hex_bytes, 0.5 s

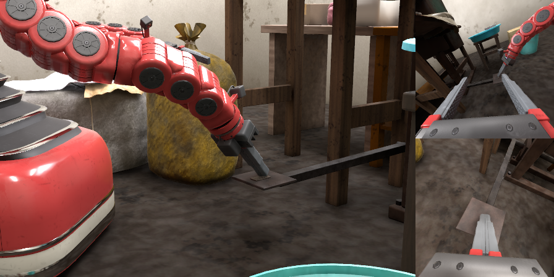R 108 313 1090, 50 74 44, 77 -15 -62, 0. L -39 119 1317, 69 20 -70, -73 27 -63, 80. Camera 491, 0 22 98, 100 1 0

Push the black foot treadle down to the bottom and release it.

9BC87E3DE7EE7F08114138007FF8017FF800800000
